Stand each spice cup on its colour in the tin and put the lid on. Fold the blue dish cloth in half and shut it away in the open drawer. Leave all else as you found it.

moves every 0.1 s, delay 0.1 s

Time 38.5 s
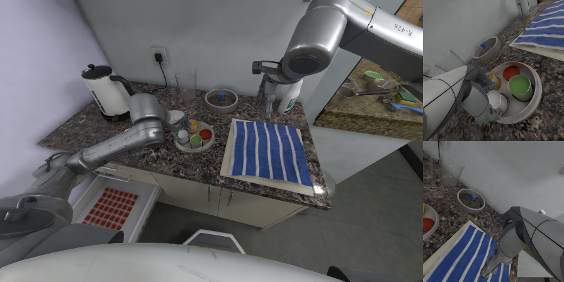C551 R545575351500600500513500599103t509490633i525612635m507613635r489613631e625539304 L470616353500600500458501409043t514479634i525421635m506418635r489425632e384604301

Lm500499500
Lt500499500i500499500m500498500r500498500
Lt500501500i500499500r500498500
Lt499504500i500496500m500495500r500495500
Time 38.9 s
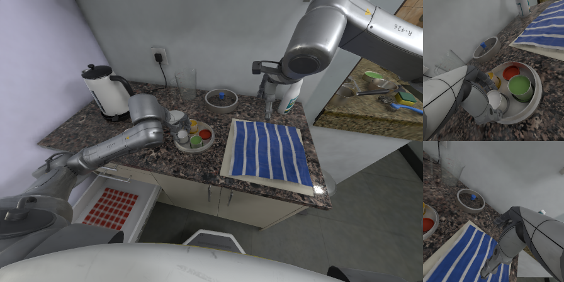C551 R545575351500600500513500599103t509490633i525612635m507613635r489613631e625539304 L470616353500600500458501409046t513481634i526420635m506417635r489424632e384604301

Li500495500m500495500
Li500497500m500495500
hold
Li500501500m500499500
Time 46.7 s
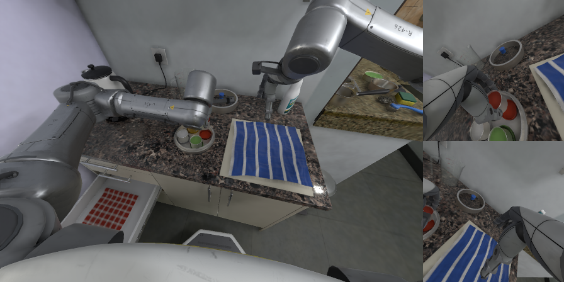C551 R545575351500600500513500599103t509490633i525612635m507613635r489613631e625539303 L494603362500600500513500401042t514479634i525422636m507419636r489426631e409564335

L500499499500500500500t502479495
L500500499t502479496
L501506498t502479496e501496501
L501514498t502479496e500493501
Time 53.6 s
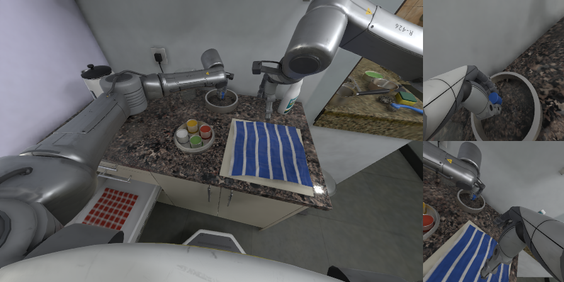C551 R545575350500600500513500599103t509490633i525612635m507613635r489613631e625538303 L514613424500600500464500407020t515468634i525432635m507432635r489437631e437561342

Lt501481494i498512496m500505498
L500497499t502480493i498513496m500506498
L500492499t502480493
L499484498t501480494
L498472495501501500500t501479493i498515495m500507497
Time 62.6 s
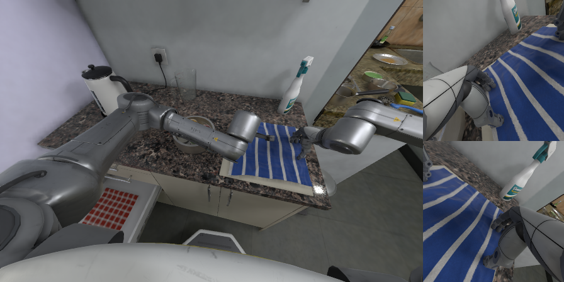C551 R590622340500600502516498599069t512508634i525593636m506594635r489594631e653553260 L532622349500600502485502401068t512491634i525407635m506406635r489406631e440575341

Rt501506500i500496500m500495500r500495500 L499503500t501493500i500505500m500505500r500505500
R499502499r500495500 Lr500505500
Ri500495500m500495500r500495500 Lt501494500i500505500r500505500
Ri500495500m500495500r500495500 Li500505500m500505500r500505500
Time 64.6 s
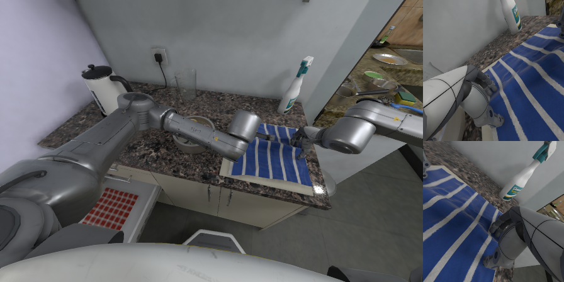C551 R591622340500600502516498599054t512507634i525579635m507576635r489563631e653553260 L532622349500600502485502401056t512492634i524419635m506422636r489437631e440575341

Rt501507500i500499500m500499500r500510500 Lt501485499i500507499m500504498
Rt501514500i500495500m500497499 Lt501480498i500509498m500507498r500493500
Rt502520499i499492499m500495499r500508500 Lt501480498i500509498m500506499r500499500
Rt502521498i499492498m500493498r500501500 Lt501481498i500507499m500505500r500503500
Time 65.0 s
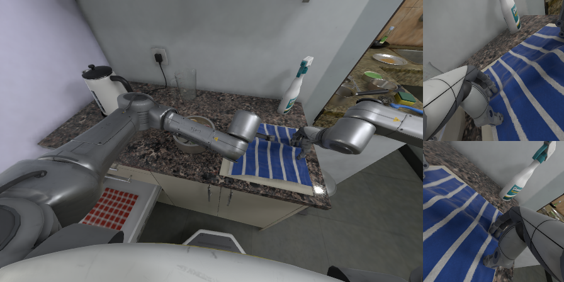C550 R591622340500600502516498599049t512510634i525576635m507575635r489571632e653553260 L532622348500600501484501401043t513486634i524427634m506427634r489427631e441575341

Rt502521498i499493499m500494499r500497500 Lt501484498i500505500m500505500r500505500
Rt501519498i500494499m500495499r500496500 Lt501486498i499504500m500505500r500505500
Rt501517498i500495500m500496500r500496500 Lt501486498i499505500m500505500r500505500
Rt501516498i500496500m500496500r500496500 Lt500487499m500504500r500504500
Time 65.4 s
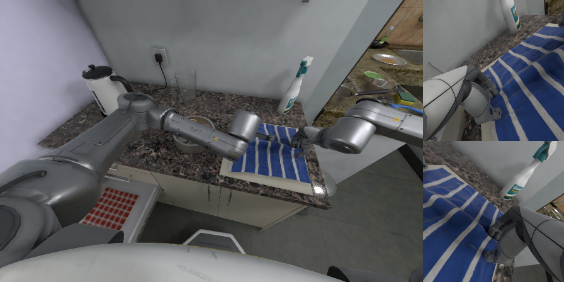C550 R591622340500600501516499599030t514520634i524566633m507567634r489568632e653553260 L532622349500600501484501401026t514475633i524433633m506433634r489432631e440575341

Rt501515498i500496500m500495500r500496500 Lt500487498i500505499m500504499r500504500
Rt501514497i500496499r500495500 Lt500488498i500505499m500504499r500504500
Rt501513497i500495499m500495499r500495500 Lt500489498i500504500m500504500r500504500
Rt500511498i500495500m500495500r500495500 Lt500489498i500503500m500504500r500504500
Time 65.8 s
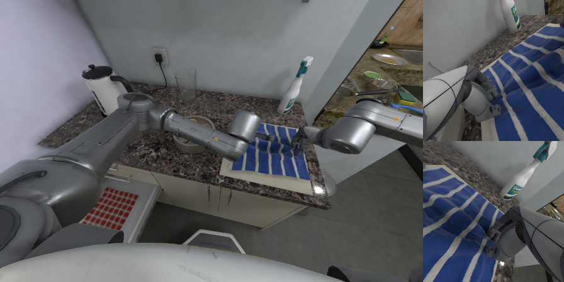C550 R591622340500600501516499599015t515530632i524561633m507562634r489562632e653553260 L532622349500600501484501401015t515470633i524439633m506439633r489438632e440575341

Rt500507499i500497500 Lt500490498i500503500m500504500r500503500
R499500500t500508499i500497500m500496500r500497500 L499501501t500490498i500504500m500504500r500504500
R499499499t500507498i500496499m500495499r500496500 L499500501t500490498i500504500m500503500
Rt499505499i499496499 Lt500492498i500504499m500503500r500504500
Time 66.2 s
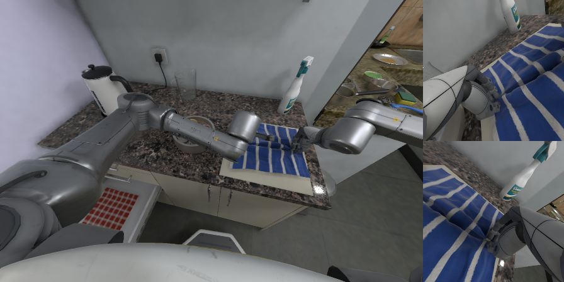C551 R591622340500600502516498599001t517540631i524557633m507558634r489558632e653553260 L532623349500600501484501401002t517461632i524443633m506443634r489442632e440575340

Rt499505499i499496499m499495499r500496500 Lt500494499i500504499m500504500r500504500
Rt499505499i499496499 Lt500493498
Rt500506499i500495499m500495499r500497500 Lt500493498i499505499m500504499r500503500
Rt500506498i500494498 Lt500492498m500505499
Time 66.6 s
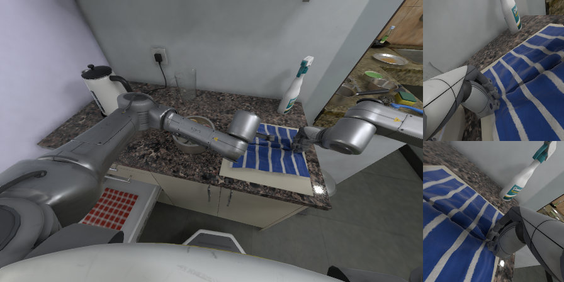C551 R590622339500600502516498599000t517541631i524556634m506555634r489553632e653553259 L532622349500600502485502401000t517459632i524445633m506445634r489447632e440575340

Rt500507498i499494498m500495499 Lt500492498i499505499
Rt500508498i499494498 Lt500491497i499506498m499505498
Rt500508498m499495498 Lt500490497m499506498
Rt500509498i499493498m500494498 Lt500490497i499506498
Rt500509497m500494498 Lt500490497
R499497499t500509497i498492498 L499498498t500489497i499507498m500506498
R498493499t500510497m499493498 L499493498t501489497
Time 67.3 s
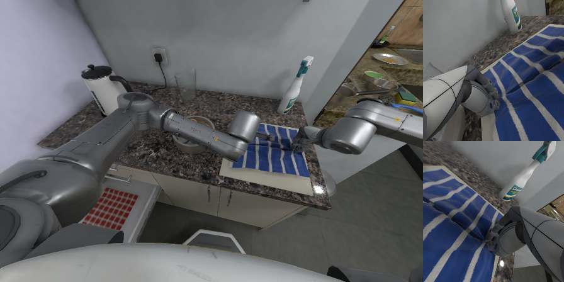C551 R590622340500600502516498599000t517540633i525554634m507554635r489552632e653553259 L532622349500600502485502401000t517460633i524446634m506447635r489448632e440575340

R497486499t501511496i498492497 L500487498t501488496i499507497
R496480499t501512496 L501481499t501488496i499508497m500506498
R496473499t501513496i499492497 L501473499t501488496e504483504
R498467500t501513496 L501466499t501487496e504477505
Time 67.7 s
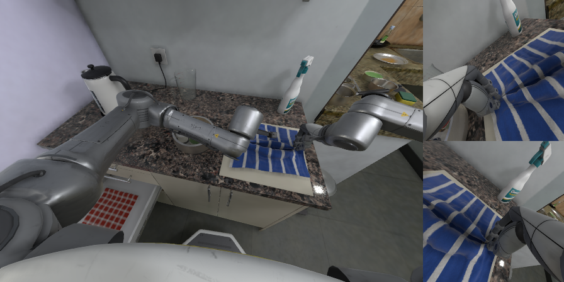C551 R590617339500600502516498599000t517539633i524553635m506552636r489552632e653551259 L532617348500600502485502401000t517460633i525447635m507448636r489448632e441572341

R499470500t501513496 L499470499t501487496m499505497e502473505
R499478499t501513496i498492497 L499478499t501486496e500470505
R499488499t501513496 L499488499t501486495i498508497e500479503
Rt501513496 Lt501487495e499492501
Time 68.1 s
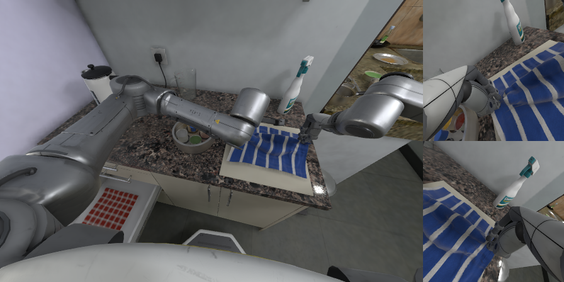C551 R589605339500600502516498599000t517539633i525553635m506552636r489552632e653545258 L533605348500600502484502401000t517460634i525447635m507449636r489448632e442560343

Rt501513496i497492497 Lt501487495
R498500499t501514496 L499499499t501486495
Rt501514496 Lt501486495
Rt501514495i498491496 Lt501486495
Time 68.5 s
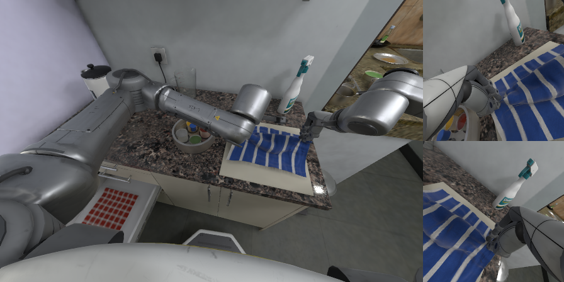C551 R589604340500600502516498599000t517539634i525553635m506552636r489552632e653544258 L533604348500600502485502401000t517460633i526448635m507449636r489448632e442558343

Rt501514495 Lt501486495
R498498498t501514495 L500500499t501486495
Rt501514495 Lt501486495
Rt501514495 Lt501486495
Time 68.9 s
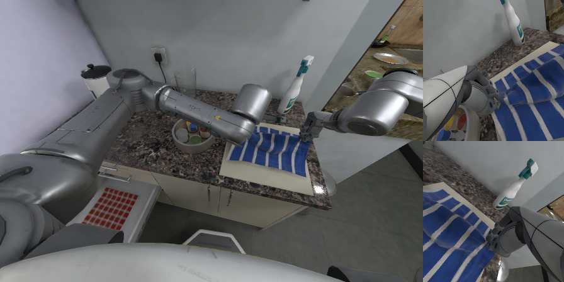C551 R589604339500600502516498599000t517540634i525553635m506552636r489552632e653544258 L533604348500600502485502401000t517460633i526448635m507449636r489448632e442558343

Rt501514495 Lt501486495
Rt501514495 Lt501486495
R499496499t501514495 L499496499t501486495
R499489499t501514495 L499489499t501486495
R498478499t501514495 L498478499t501486495e501481501
R498464499t501514495 L498465499499500500500t501486495e499462502
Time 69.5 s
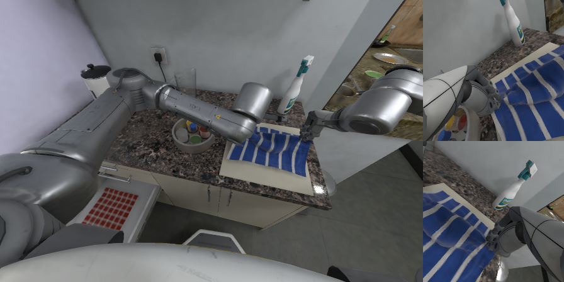C551 R589602339500600502516498599000t517540634i525553635m506552636r489552632e653543258 L533602348500600502485502401000t517460633i526448635m507449636r489448632e442557343

R497455499499500500500t501514495 L497455499t501486495e497451500
R492453499t501514495 L492452499t501486495e492449497
R484455500t501514495 L484454499499500500500t501486495e483457495
R473460500t501514495 L473460499t501486495
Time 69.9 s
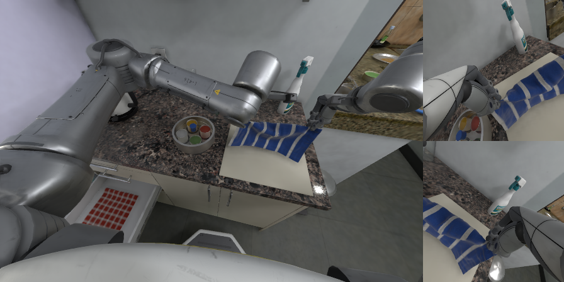C551 R588585339500600501516499599000t517540634i525553635m506552636r489552632e652537259 L532585348500600501485501401000t517460633i526448635m507449636r489448632e440538343

R464468500t501514495 L465468500t501486495
R458476500t501514495 L459476500t501486495
R462484500t501514495 L462484499t501486495
R472490499t501514495 L472491499t501486495
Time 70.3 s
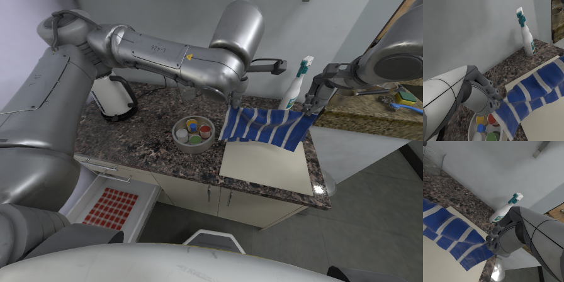C551 R574570339500600501516499599000t517540634i525553635m506552636r489552632e646534274 L518571348501600500484500401000t517460633i526448635m507449636r489448632e426528340

R484495498499500500500t501514495 L484495499t501486495
R494498498t501514495 Lt501486495
Rt501514495 L499499499t501486495
Rt501514495 Lt501486495
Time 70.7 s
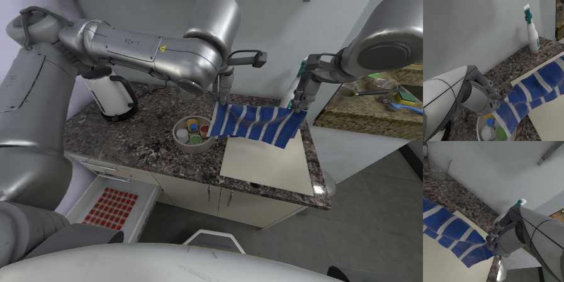C551 R566568339500600500516500599000t517540634i525553635m506552636r489552632e642533282 L510568348500600500484500401000t517460633i526448635m507449636r489448632e418527338

Rt501514495 Lt501486495
Rt501514495 Lt501486495
Rt501514495 Lt501486495
Rt501514495 Lt501486495
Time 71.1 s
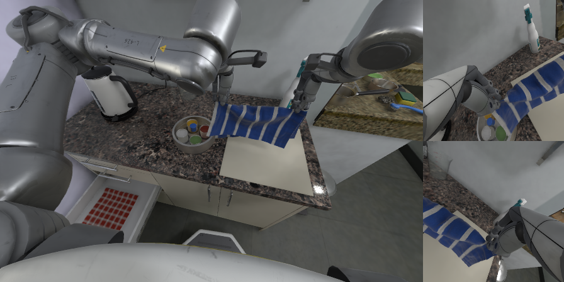C551 R566568339500600500516500599000t517540634i525553635m506552636r489552632e642533282 L510568348500600500485500401000t517460633i526448635m507449636r489448632e418527338

Rt501514495 Lt501486495
Rt501514495 Lt501486495
Rt501514495 Lt501486495 B498501502
Rt501514495 Lt501486495 B491505510
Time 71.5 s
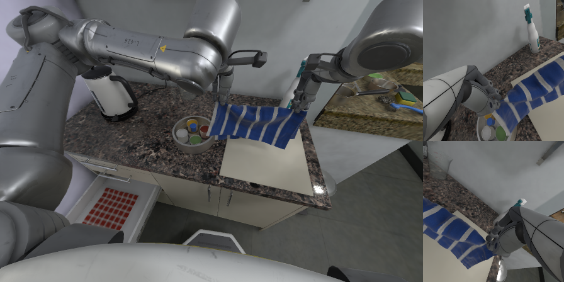C551 R566568339500600500516500599000t517540634i525553635m506552636r489552632e641533282 L510568348500600500485500401000t517460633i526448635m507449636r489448632e418527338

Rt501514495 Lt501486495 B481510521
Rt501514495 Lt501486495 B471516532
Rt501514495 Lt501486495 B462521543
Rt501514495 Lt501486495 B454524551
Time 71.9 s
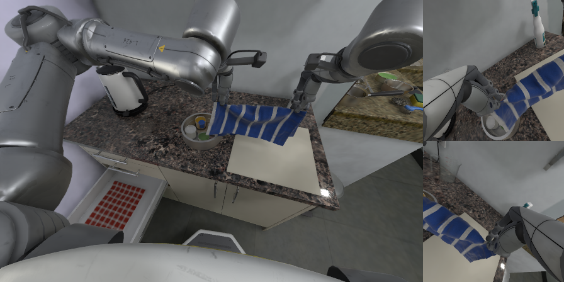C551 R565568338500600500516500599000t517540634i525553635m506552636r489552632e640532281 L509569347500600500485500401000t517460633i526448635m507449636r489448632e416527336

R498499499t501514495 Lt501486495 B448526557
Rt501514495 Lt501486495 B444528562
Rt501514495 Lt501486495 B442529564
Rt501514495 Lt501486495 B443528564
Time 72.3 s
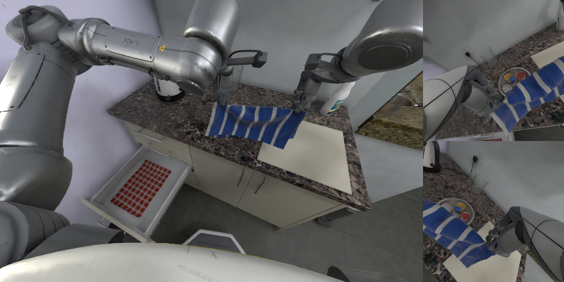C551 R566568339500600500516500599000t517540634i525553635m506552636r489552632e642533281 L510568347500600500485500401000t517460633i526448635m507449636r489448632e418527337

Rt501514495 Lt501486495 B446527561
Rt501514495 Lt501486495 B450526556
Rt501514495 Lt501486495 B456523548
Rt501514495 Lt501486495 B464519540
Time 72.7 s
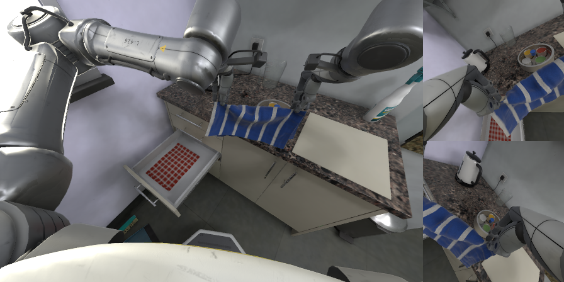C551 R566568339500600500516500599000t517540634i525553635m506552636r489552632e642533282 L510568348501600500485500401000t517460633i526448635m507449636r489448632e419527338

Rt501514495 Lt501486495 B474514530
Rt501514495 Lt501486496 B484508519
Rt501514495 Lt501486496
Rt501514495 Lt501487495
